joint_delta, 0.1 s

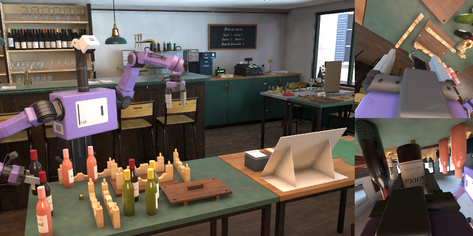R joints 126 124 46 103 109 92 -121, 357 -417 938, 36 85 -38, -92 39 0, 54. L joints 155 4 5 73 25 -99 34, 555 242 1199, 0 0 -100, 0 -100 0, 94. Torso joints 760. Base. Camera 1741 -942 1507, -69 69 -22, 71 70 -2

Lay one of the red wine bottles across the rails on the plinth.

R498501508504500504504490 L502501500502499502499500 B500500500
